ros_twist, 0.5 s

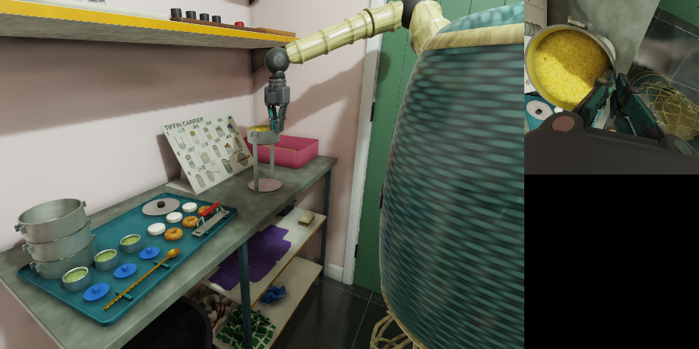R 597 -437 252, 1 0 -100, -100 8 -1, 7. Base. Camera 193 504 471, 42 -83 -37, -90 -44 -3

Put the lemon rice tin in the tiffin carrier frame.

twist: {linear: {x: 0.000, y: 0.000, z: -0.190}, angular: {x: 0.00, y: 0.00, z: 0.00}}
gripper: {position: 0.000}
cmd_vel: {linear: {x: 0.000, y: 0.000}, angular: {z: 0.000}}
